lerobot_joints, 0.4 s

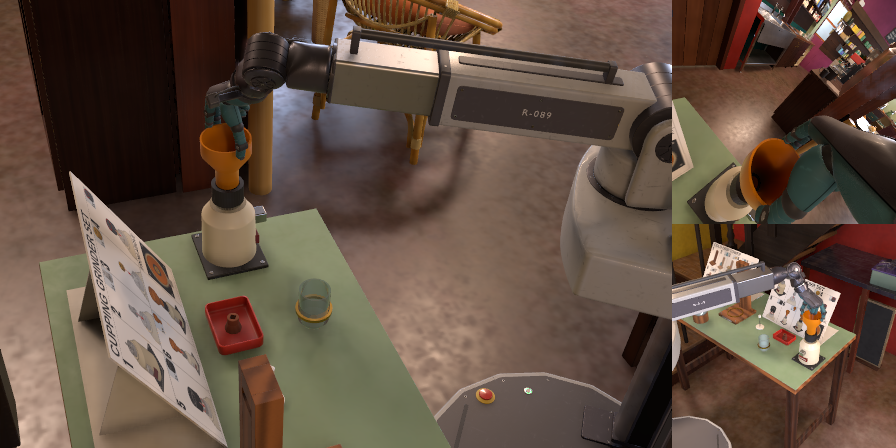R joints -15 94 139 -30 -72 57, 742 106 270, 0 0 -100, 78 -62 0, 83, tips 15 -4 122, 24 94 122, 6 94 123, -8 29 64, -17 31 56. Torso joints 708. Camera 229 1256 1132, 19 -74 -64, -95 -30 6
{"j1.pos": -15.2, "j2.pos": 94.0, "j3.pos": 139.1, "j4.pos": -30.3, "j5.pos": -72.5, "j6.pos": 57.2, "grip.pos": 89, "thumb_x.pos": 15.2, "thumb_y.pos": -3.9, "thumb_z.pos": 122.1, "index_x.pos": 24.1, "index_y.pos": 94.4, "index_z.pos": 121.8, "middle_x.pos": 6.3, "middle_y.pos": 93.6, "middle_z.pos": 123.2, "ring_x.pos": -8.2, "ring_y.pos": 28.9, "ring_z.pos": 64.1, "little_x.pos": -17.2, "little_y.pos": 31.3, "little_z.pos": 56.3, "t1.pos": 707.9}

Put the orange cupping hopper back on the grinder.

{"j1.pos": -15.2, "j2.pos": 93.1, "j3.pos": 138.2, "j4.pos": -30.4, "j5.pos": -71.7, "j6.pos": 57.7, "grip.pos": 73, "thumb_x.pos": 17.3, "thumb_y.pos": 22.9, "thumb_z.pos": 122.0, "index_x.pos": 22.9, "index_y.pos": 76.3, "index_z.pos": 123.0, "middle_x.pos": 6.4, "middle_y.pos": 84.8, "middle_z.pos": 123.1, "ring_x.pos": -8.2, "ring_y.pos": 29.0, "ring_z.pos": 63.2, "little_x.pos": -16.5, "little_y.pos": 31.4, "little_z.pos": 56.9, "t1.pos": 708.0}
